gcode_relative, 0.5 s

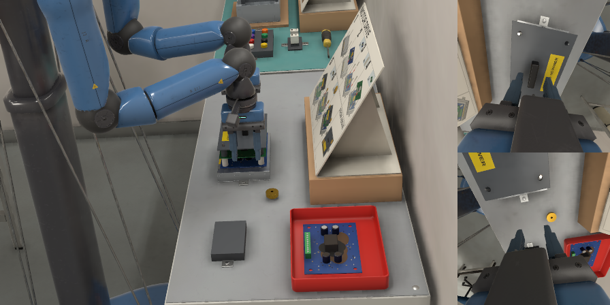R 376 -58 117, 0 0 -100, 100 4 0, 43. L 357 113 128, 0 0 -100, -100 -4 0, 44. Base. Camera 568 -1592 987, -13 86 -49, 99 10 -9

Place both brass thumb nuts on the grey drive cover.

T1 G91 G1 X48.0 Y-7.6 Z-67.4 A0.0 B0.0 C0.0 S43.7
T2 G91 G1 X-30.4 Y99.7 Z7.6 A0.0 B0.0 C0.0 S44.2
